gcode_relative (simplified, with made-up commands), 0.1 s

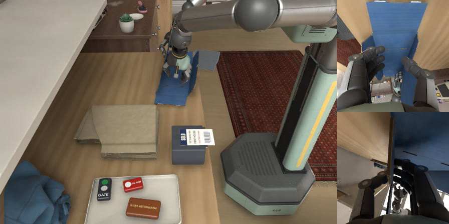R 611 -192 52, 31 81 -51, -92 12 -37, 0, tips 0 -9 142, 23 9 145, 0 7 144, -23 5 144. L 570 89 103, 6 -39 -92, 97 -18 14, 37, tips 0 28 145, 23 -27 147, 0 -27 147, -23 -27 147. Base. Camera 601 1086 721, 0 -77 -64, -100 1 -1

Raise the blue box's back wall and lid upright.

T1 G91 G1 X-3.1 Y0.2 Z-1.3 A-0.6 B-3.9 C-0.1 S0.0
T2 G91 G1 X4.8 Y7.4 Z-8.5 A-2.6 B2.5 C-1.4 S42.6
T2 M100 (thumb) 0.0 1.0 0.0
T2 M100 (index) 0.0 -1.0 0.0
T2 M100 (middle) 0.0 -1.0 0.0
T2 M100 (ring) 0.0 -1.8 0.1
